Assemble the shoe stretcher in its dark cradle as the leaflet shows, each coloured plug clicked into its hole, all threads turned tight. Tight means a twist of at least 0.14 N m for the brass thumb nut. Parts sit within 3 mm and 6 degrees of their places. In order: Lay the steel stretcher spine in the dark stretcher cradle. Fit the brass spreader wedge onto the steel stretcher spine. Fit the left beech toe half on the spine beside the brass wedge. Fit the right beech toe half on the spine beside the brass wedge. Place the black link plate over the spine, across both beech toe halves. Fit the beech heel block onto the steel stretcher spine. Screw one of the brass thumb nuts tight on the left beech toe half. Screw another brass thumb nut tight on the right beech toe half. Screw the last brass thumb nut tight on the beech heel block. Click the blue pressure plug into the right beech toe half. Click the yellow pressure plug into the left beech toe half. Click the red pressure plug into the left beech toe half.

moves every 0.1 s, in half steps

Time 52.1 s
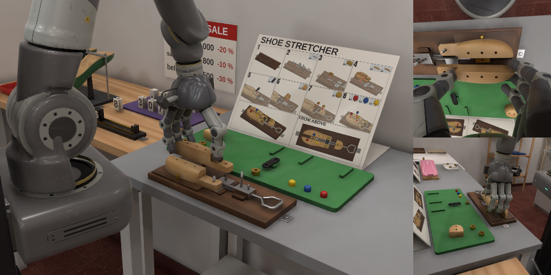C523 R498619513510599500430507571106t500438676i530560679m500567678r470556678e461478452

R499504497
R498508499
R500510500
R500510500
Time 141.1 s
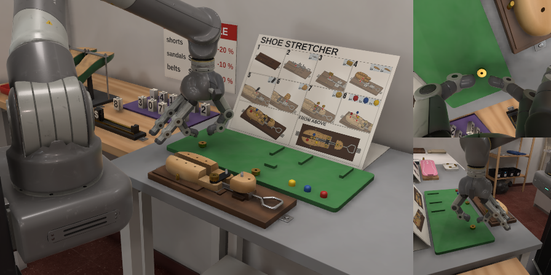C523 R500627550500600500406500467023t500475658i530624657m500522661r470624657e418518513

R498534499
R500524500
R500514500t500505500m500495500
Rm500494500
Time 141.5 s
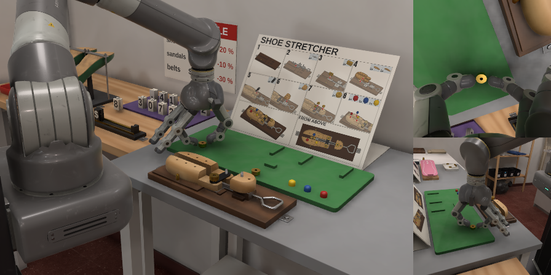C523 R500633550500600500406500467022t500476658i530624657m500521661r470624657e418521515

R500502500t500505500
R500502500t500504499m500496499
Rt500500499m500497498
Rt500502498i500497502m500494497r500495504
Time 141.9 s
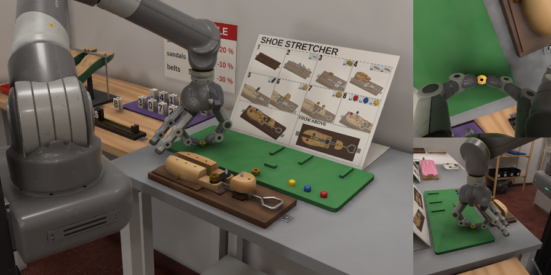C523 R500633550500600500406500467015t500479658i530624657m500517661r470624657e418521515

Ri500495504r500493506
Ri500494505r500493506
Rt500503499i500492506r500492506
R500498500i500492506r500492506
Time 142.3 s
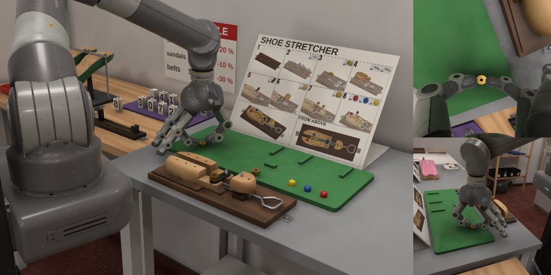C523 R500633550500600500406500467015t500479658i530618662m500517660r470617663e418521515

R501486498
R501472498500498500500i500493504r500494504
R501448494500488500500t500504498i500494504m500494497
R502430489500474500500i500493504m500493497r500495503
